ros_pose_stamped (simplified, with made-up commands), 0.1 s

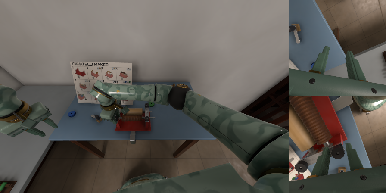R 430 85 123, 0 -2 -100, -92 39 -1, 34. L 386 351 197, 0 -1 -100, -62 79 -1, 36. Base. Camera 144 -15 592, 66 -13 -74, -19 -98 0
right_pose: {position: {x: 0.4297, y: 0.0855, z: 0.1229}, orientation: {x: 0.550, y: -0.835, z: 0.010, w: 0.004}}
right_gripper: {position: 0.0337}
left_pose: {position: {x: 0.3863, y: 0.3514, z: 0.1972}, orientation: {x: -0.325, y: 0.946, z: -0.005, w: 0.001}}
left_gripper: {position: 0.0360}
base: {forward: 0.0000, left: 0.0000, turn_left: 0.000}

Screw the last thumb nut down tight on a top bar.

right_pose: {position: {x: 0.4294, y: 0.0850, z: 0.1229}, orientation: {x: 0.736, y: -0.677, z: 0.007, w: 0.005}}
right_gripper: {position: 0.0407}
left_pose: {position: {x: 0.3862, y: 0.3515, z: 0.1970}, orientation: {x: -0.325, y: 0.946, z: -0.004, w: 0.001}}
base: {forward: 0.0000, left: -0.0001, turn_left: 0.000}
